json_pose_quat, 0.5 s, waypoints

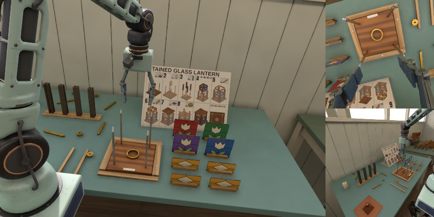R 408 -204 250, 2 0 -100, -2 100 0, 83. Base. Camera -325 -319 657, 86 2 -51, 7 -99 8
{"arm": {"position": [0.408, -0.204, 0.250], "rotation": [0.008, -0.012, 1.000, 0.002], "gripper": 0.083}, "base": [0.000, 0.000, 0.000]}

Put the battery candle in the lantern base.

{"arm": {"position": [0.485, -0.021, 0.241], "rotation": [0.037, -0.047, 0.998, 0.008], "gripper": 0.070}}
